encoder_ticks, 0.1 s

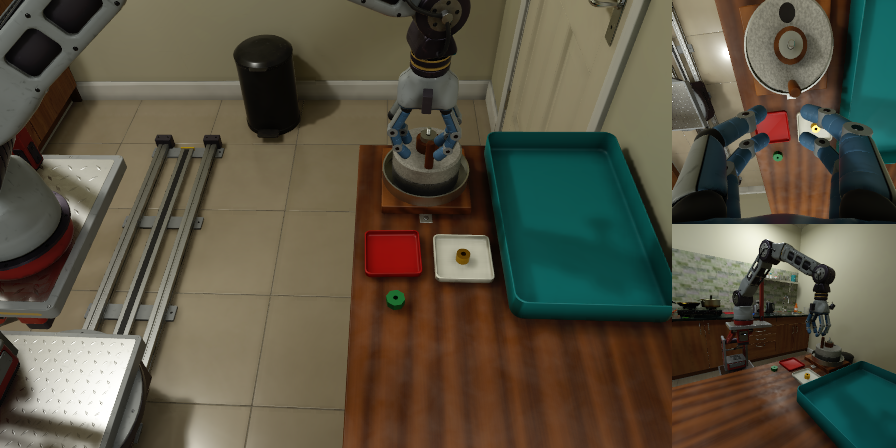R joints -15 46 73 0 62 19, 922 172 998, 0 0 -100, 100 -8 0, 37, tips 19 -26 147, 18 27 146, -18 26 147, -18 -26 147. Torso joints 450. Camera 855 -561 1624, -8 66 -75, 100 7 -5
1881,2573,2873,2047,2749,2266,37,19,-26,147,18,27,146,-18,26,147,-18,-26,147,450

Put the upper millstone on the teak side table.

1842,2611,2798,2049,2786,2304,37,18,-27,147,18,27,146,-18,26,147,-18,-26,147,450
